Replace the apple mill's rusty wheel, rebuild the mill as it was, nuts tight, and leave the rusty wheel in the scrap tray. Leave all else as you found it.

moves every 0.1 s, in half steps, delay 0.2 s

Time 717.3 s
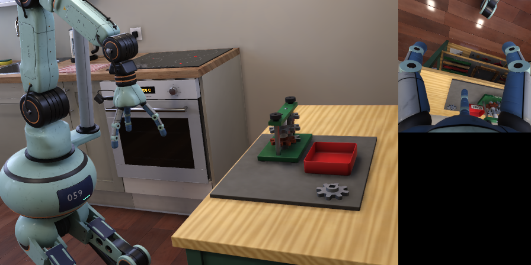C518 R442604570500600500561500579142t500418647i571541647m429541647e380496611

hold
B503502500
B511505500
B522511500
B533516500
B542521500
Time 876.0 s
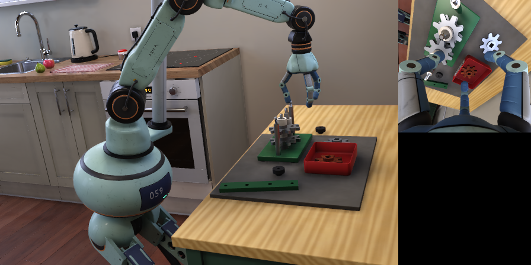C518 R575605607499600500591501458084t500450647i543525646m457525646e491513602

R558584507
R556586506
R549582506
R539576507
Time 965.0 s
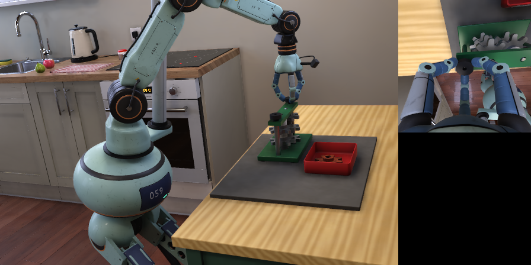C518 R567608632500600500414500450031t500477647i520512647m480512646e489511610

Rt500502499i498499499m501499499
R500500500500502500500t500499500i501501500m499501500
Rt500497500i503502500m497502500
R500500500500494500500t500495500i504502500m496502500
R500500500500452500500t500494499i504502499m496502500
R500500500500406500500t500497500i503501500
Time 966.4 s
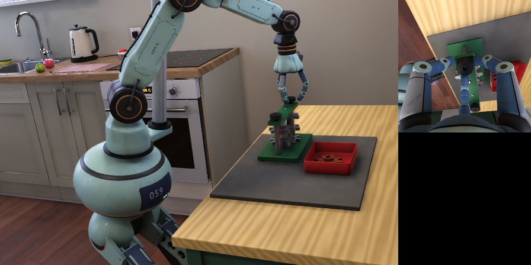C518 R567608632500600500550500413043t500470647i526515647m475515646e489511610

R500500500500382500500
R500500500500382500500
R500500500500384500500
R500500500500382500500
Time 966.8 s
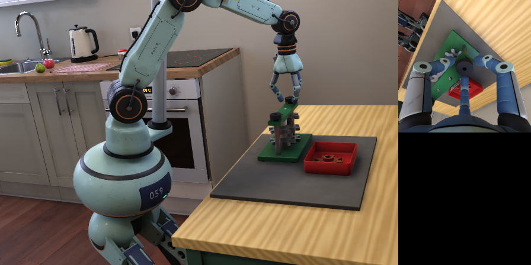C518 R567608632500600500599500484043t500470647i526515647m475515646e489511610

R500500500500380500500
R500500500500382500500
R500500500500382500500
R500500500500382500500
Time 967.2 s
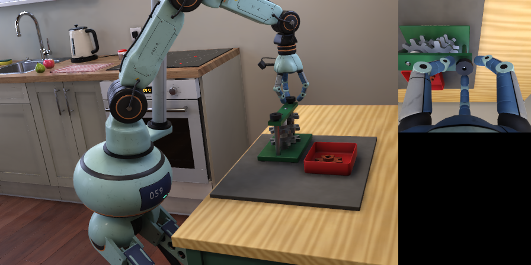C518 R567608632500600500575500566043t500470647i526515647m475515646e489511610

R500500500500382500500
R500500500498380499500
R500500500498382499500
R500500500500382500500
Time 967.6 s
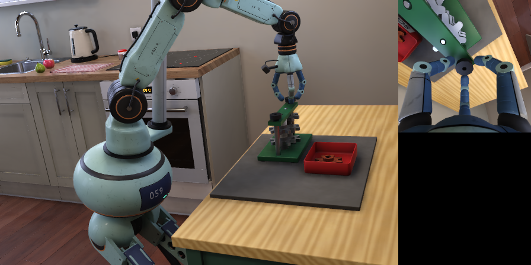C518 R567608632500600500496500600043t500470647i526515647m475515646e489511610

R500500500500380500500
R500500500500380500500
R500500500500382500500
R500500500500390500500
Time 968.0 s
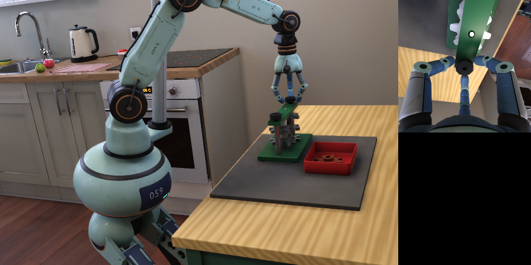C518 R567608632500600500420500560043t500470647i526515647m475515646e489511610

R500500500501430498500
hold
R500500500500496500500
hold
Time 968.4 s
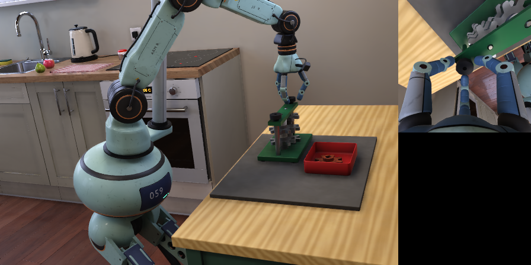C518 R567608632500600500400500500043t500470647i526515647m475515646e489511610

Rt500505500i495497500m504498500
R500500500500500500500
R501500498500498500500t500505500i495497500m504498500
Rt500505500i495497500m504497500
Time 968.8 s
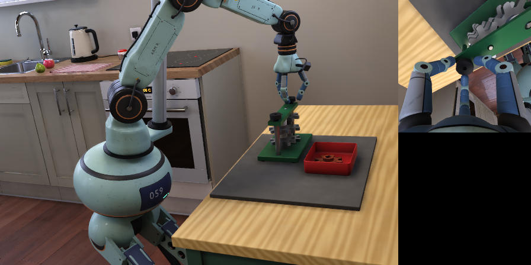C518 R567608632500600500400500500039t500473647i524513647m476514646e489511610

R500500500t500505500i499500499m504497500
Rt500501500i497499499m501499500
R500500500500506500500t500504498i493496497m505497498
R500500500500546500500t500505497i492495497m506497497
R500500500500588500500
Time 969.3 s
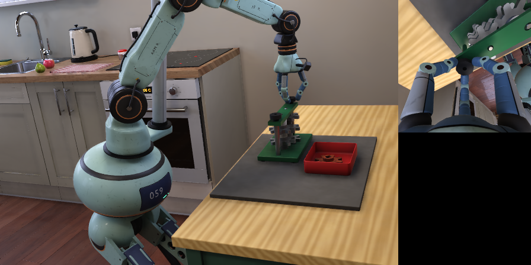C518 R567608632500600500400500499033t500477647i522512647m479512647e489511610

R500500500500606500500i492496497
R500500500500610500500t500506498i491496496m506496497
R500500500500610500500i490495496m506495497
R500500500500612500500m507495497
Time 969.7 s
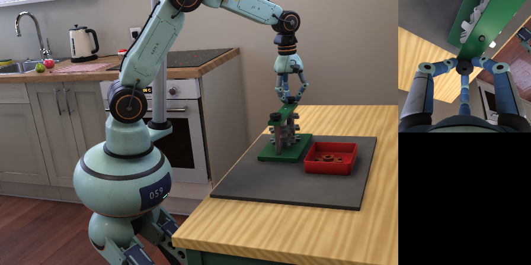C518 R567608632500600500414500551031t500477646i521511647m480512646e489511610

R500500500500610500500
R500500500502610501500
R500500500502610501500
R500500500500610500500
